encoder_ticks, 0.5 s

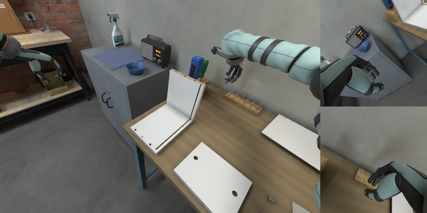R joints 105 73 -94 66 110 -111 130, 609 -487 140, -2 3 -100, 16 -99 -4, 15, tips 13 26 104, 19 52 105, 5 55 105. L joints 91 56 -47 56 126 -94 -1, 668 255 188, 0 0 -100, -66 75 0, 18, tips 13 -24 105, 20 -55 105, 6 -55 105. Torso joints 196. Base. Head -14 32. Camera 178 -22 441, 71 -20 -68, -24 -97 4
3244,2875,983,2802,3297,790,3532,15,13,26,104,19,52,105,5,55,105,3085,2686,1510,2686,3476,977,2035,18,13,-24,105,20,-55,105,6,-55,105,196,0,0,2048,1888,2415

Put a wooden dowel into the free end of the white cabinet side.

3114,2851,982,2655,3210,930,3478,16,13,25,104,20,53,105,5,54,105,3084,2687,1510,2685,3476,977,2035,18,13,-24,104,20,-54,105,6,-55,105,196,0,0,2048,1888,2415
